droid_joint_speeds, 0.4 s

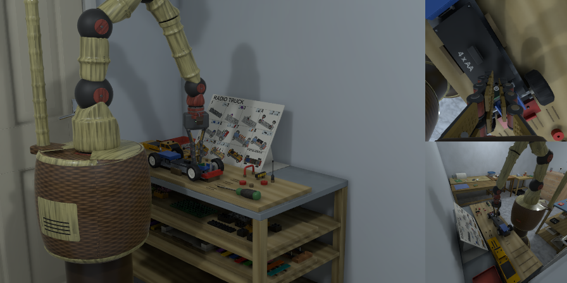R joints 28 5 41 111 0 23 -69, 393 -188 90, 0 0 -100, 66 -75 0, 7. Torso joints 254. Camera -1469 -1260 697, 85 46 -25, 47 -88 -1

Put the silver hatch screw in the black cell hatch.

[0.00, 0.03, 0.03, -0.01, 0.00, -0.05, 0.00, 1.00, 0.000]
